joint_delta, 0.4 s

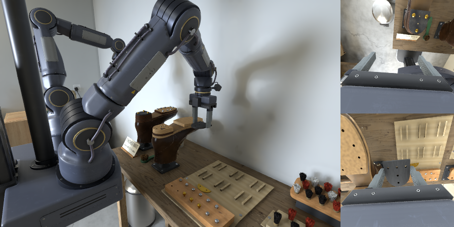R joints 8 36 22 87 -36 68 27, 518 -191 231, 0 0 -100, -1 -100 0, 64. L joints -6 1 -1 107 -21 75 11, 363 258 341, 0 0 -100, 0 -100 0, 110. Torso joints 580. Base. Camera -43 -671 473, 61 75 -27, 78 -63 0

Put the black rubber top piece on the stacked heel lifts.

R411444520590527506617490 L500500500500500499500500 B500500500
